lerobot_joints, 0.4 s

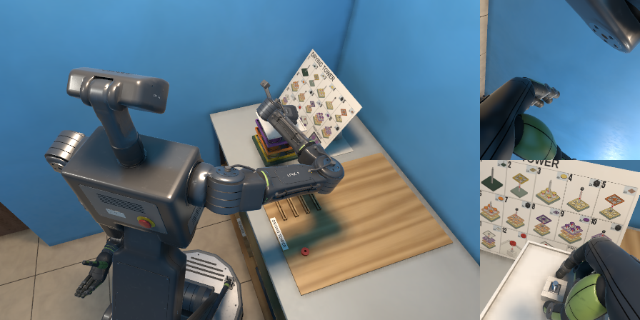R joints 61 51 -65 106 29 -84 118, 581 -268 982, 41 27 -87, 54 -84 -1, 22, tips 15 20 125, 15 70 126, 7 45 63, -10 43 56, -22 42 51. L joints 8 18 -120 27 117 -98 -6, -144 284 701, -64 16 75, 77 15 62, 96, tips 15 12 123, 21 -106 124, 4 -106 125, -13 -107 122, -28 -104 102. Torso joints 457. Base. Camera -364 -386 1854, 61 19 -77, 29 -96 -1
{"right_j1.pos": 60.9, "right_j2.pos": 50.6, "right_j3.pos": -65.0, "right_j4.pos": 106.1, "right_j5.pos": 29.4, "right_j6.pos": -83.6, "right_j7.pos": 118.4, "right_grip.pos": 23, "right_thumb_x.pos": 14.8, "right_thumb_y.pos": 20.5, "right_thumb_z.pos": 124.6, "right_index_x.pos": 15.2, "right_index_y.pos": 69.7, "right_index_z.pos": 125.7, "right_middle_x.pos": 6.8, "right_middle_y.pos": 44.6, "right_middle_z.pos": 62.7, "right_ring_x.pos": -10.4, "right_ring_y.pos": 42.8, "right_ring_z.pos": 55.7, "right_little_x.pos": -22.0, "right_little_y.pos": 41.6, "right_little_z.pos": 50.9, "left_j1.pos": 8.4, "left_j2.pos": 17.6, "left_j3.pos": -119.7, "left_j4.pos": 27.2, "left_j5.pos": 117.2, "left_j6.pos": -98.3, "left_j7.pos": -6.4, "left_grip.pos": 100, "left_thumb_x.pos": 15.1, "left_thumb_y.pos": 12.0, "left_thumb_z.pos": 123.1, "left_index_x.pos": 21.1, "left_index_y.pos": -105.7, "left_index_z.pos": 124.2, "left_middle_x.pos": 4.0, "left_middle_y.pos": -106.2, "left_middle_z.pos": 125.3, "left_ring_x.pos": -12.5, "left_ring_y.pos": -106.9, "left_ring_z.pos": 121.5, "left_little_x.pos": -28.1, "left_little_y.pos": -104.4, "left_little_z.pos": 102.2, "t1.pos": 457.2, "forward.pos": 0.0, "left.pos": 0.0, "turn_left.pos": 0.0}

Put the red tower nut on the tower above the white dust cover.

{"right_j1.pos": 62.1, "right_j2.pos": 53.0, "right_j3.pos": -63.2, "right_j4.pos": 109.5, "right_j5.pos": 31.9, "right_j6.pos": -86.0, "right_j7.pos": 117.4, "right_grip.pos": 30, "right_thumb_x.pos": 14.8, "right_thumb_y.pos": 15.6, "right_thumb_z.pos": 124.6, "right_index_x.pos": 15.2, "right_index_y.pos": 77.8, "right_index_z.pos": 125.8, "right_middle_x.pos": 5.8, "right_middle_y.pos": 43.2, "right_middle_z.pos": 72.8, "right_ring_x.pos": -10.4, "right_ring_y.pos": 40.2, "right_ring_z.pos": 63.5, "right_little_x.pos": -21.1, "right_little_y.pos": 39.1, "right_little_z.pos": 57.6, "left_j1.pos": 8.4, "left_j2.pos": 17.6, "left_j3.pos": -119.7, "left_j4.pos": 27.1, "left_j5.pos": 117.2, "left_j6.pos": -98.4, "left_j7.pos": -6.5, "left_grip.pos": 100, "left_thumb_x.pos": 15.1, "left_thumb_y.pos": 12.0, "left_thumb_z.pos": 123.1, "left_index_x.pos": 21.1, "left_index_y.pos": -105.6, "left_index_z.pos": 124.2, "left_middle_x.pos": 4.0, "left_middle_y.pos": -106.2, "left_middle_z.pos": 125.3, "left_ring_x.pos": -12.5, "left_ring_y.pos": -106.9, "left_ring_z.pos": 121.5, "left_little_x.pos": -28.1, "left_little_y.pos": -104.4, "left_little_z.pos": 102.2, "t1.pos": 457.2, "forward.pos": 0.0, "left.pos": 0.0, "turn_left.pos": 0.0}
